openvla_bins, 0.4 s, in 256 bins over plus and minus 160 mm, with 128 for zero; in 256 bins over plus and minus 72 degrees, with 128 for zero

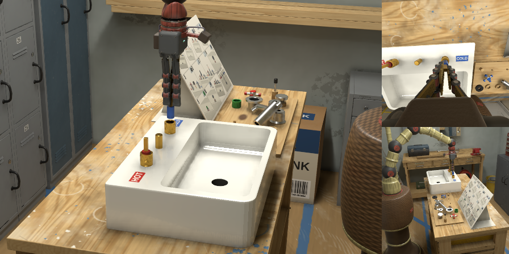R -45 -75 1619, -2 93 38, 25 -36 90, 7. Base. Camera 1606, 2 -93 -37

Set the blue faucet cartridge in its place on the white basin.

127 131 129 128 128 128 0 128 128 128
